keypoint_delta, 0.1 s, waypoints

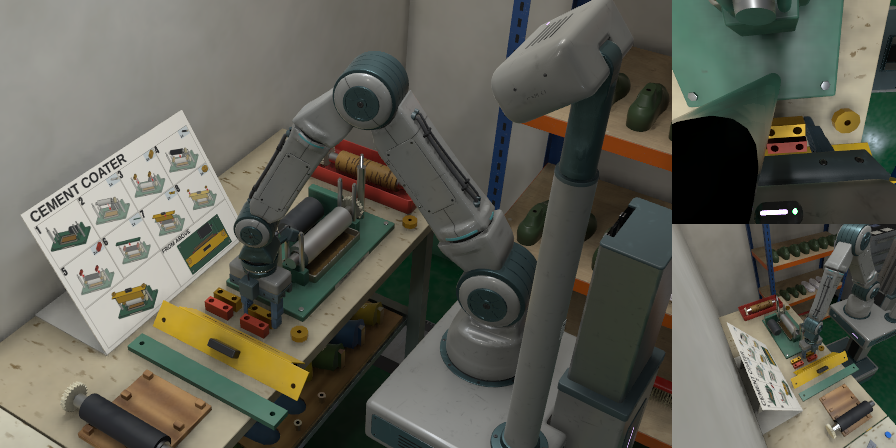R -134 1189 1221, -1 100 0, 84 0 -54, 56. Base. Camera 1208, 0 62 78, 100 -1 0

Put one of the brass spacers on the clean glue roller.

R498500501508501496500499501 B500500501
